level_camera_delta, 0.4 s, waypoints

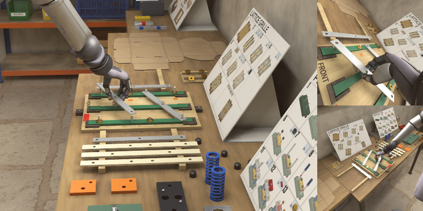R -122 572 1384, -8 99 12, 86 0 51, 15, tips 13 26 104, 18 53 105, 3 53 105, -10 53 102. Base. Camera 628, 0 40 92, 100 -1 0

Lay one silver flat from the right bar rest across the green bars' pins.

R501505500500500500486t500519493i499488496m500494498r500498499 B500500500
